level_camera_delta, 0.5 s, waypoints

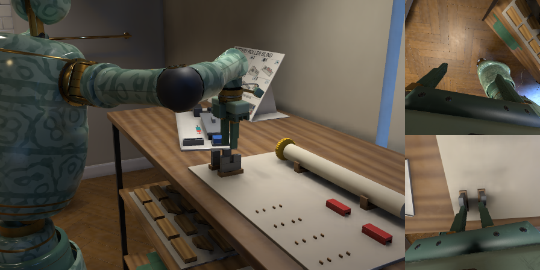R 71 352 1065, 0 100 1, 55 1 -83, 28. L -631 314 1581, 0 100 0, 81 0 -59, 110. Base. Camera 442, 0 30 95, 100 1 0

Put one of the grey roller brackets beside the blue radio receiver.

R502508471499517500500 L500500500500500500500 B500500500
